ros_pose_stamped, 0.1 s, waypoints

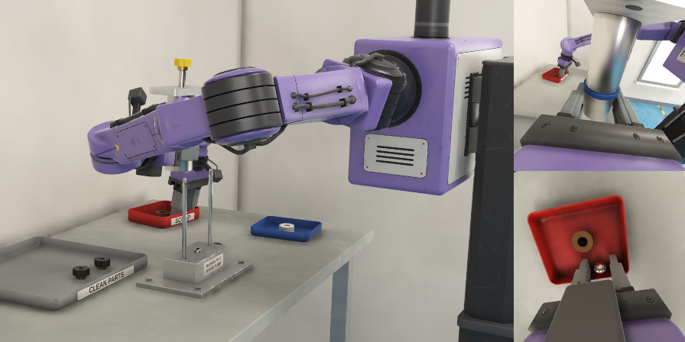R 706 -206 843, 22 -3 -97, -11 -99 0, 38. L 441 209 1080, 7 -98 -17, -100 -7 -1, 50. Base. Camera -411 1482 1348, 47 -86 -19, -88 -48 3
right_pose: {position: {x: 0.7059, y: -0.2055, z: 0.8431}, orientation: {x: 0.992, y: -0.056, z: 0.113, w: 0.007}}
right_gripper: {position: 0.0380}
left_pose: {position: {x: 0.4413, y: 0.2087, z: 1.0802}, orientation: {x: 0.559, y: -0.523, z: 0.473, w: 0.436}}
left_gripper: {position: 0.0498}
base: {forward: 0.0000, left: 0.0000, turn_left: 0.000}

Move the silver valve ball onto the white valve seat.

right_pose: {position: {x: 0.7050, y: -0.2056, z: 0.8438}, orientation: {x: 0.992, y: -0.053, z: 0.117, w: 0.006}}
left_pose: {position: {x: 0.4403, y: 0.2087, z: 1.0835}, orientation: {x: 0.559, y: -0.522, z: 0.474, w: 0.436}}
left_gripper: {position: 0.0397}
